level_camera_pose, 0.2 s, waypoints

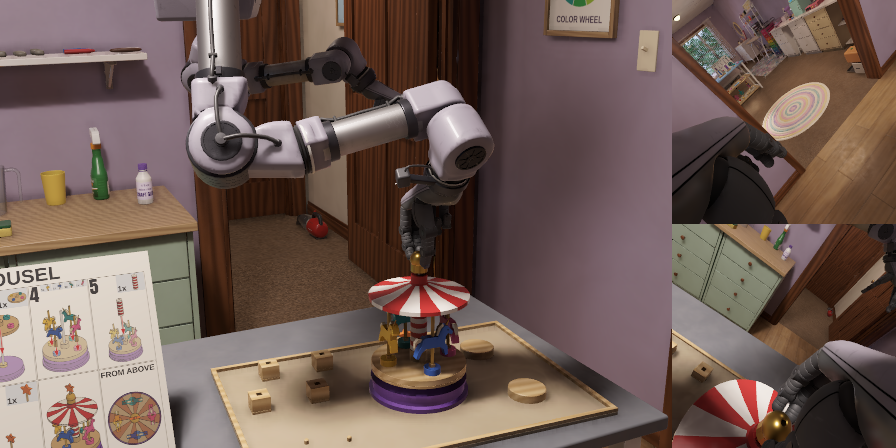R 121 376 1127, 0 100 0, -28 0 96, 24, tips 15 25 124, 22 65 125, 5 63 126, -11 40 66, -27 38 59. L 130 302 1762, 7 100 0, -99 7 -7, 96, tips 15 12 123, 26 -105 124, 5 -106 125, -16 -106 122, -40 -102 103. Base. Camera 612, -1 28 96, 100 2 0
R530594532500600500472500596024t500500500i500500500m500500500r500500500l500500500 L533575691507600500401507493096t500500500i500500500m500500500r500500500l500500500 B500500500

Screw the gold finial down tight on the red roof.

R530594532500600500482500598007t501518495i499488497m500493496r500500497l500500498
